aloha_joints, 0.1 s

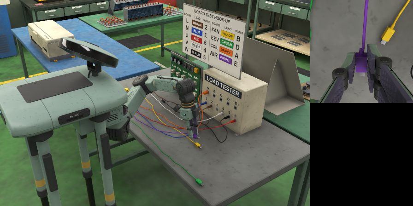R joints -41 98 61 126 -111 -97 -22, 555 -172 966, 6 -18 -98, 93 38 -1, 16. Torso joints 601. Base. Camera -327 -1225 1900, 47 74 -49, 84 -54 -2
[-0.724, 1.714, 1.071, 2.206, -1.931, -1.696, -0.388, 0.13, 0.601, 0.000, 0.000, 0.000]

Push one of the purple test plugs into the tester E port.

[-0.725, 1.786, 1.104, 2.049, -1.901, -1.699, -0.472, 0.00, 0.600, 0.000, 0.000, 0.000]
